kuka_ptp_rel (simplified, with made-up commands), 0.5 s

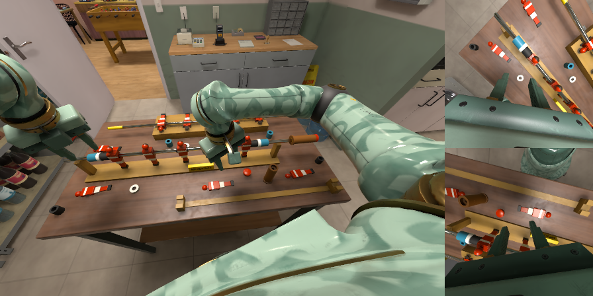R joints 80 35 -78 124 136 -139 -50, 357 -145 143, -3 -15 -99, -18 97 -14, 43. L joints 79 41 -60 106 125 -140 -51, 500 219 212, 19 6 -98, 32 -95 0, 42. Torso joints 371. Base. Head -23 50. Camera 126 -30 522, 59 -25 -77, -39 -92 0

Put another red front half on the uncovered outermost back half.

R: PTP_REL {A1 -2.41, A2 -2.70, A3 -1.26, A4 -1.78, A5 -3.00, A6 0.12, A7 -20.17}
L: PTP_REL {A1 0.05, A2 -0.01, A3 -0.02, A4 -0.02, A5 0.04, A6 -0.02, A7 0.01}
L: GRIP(42.8)
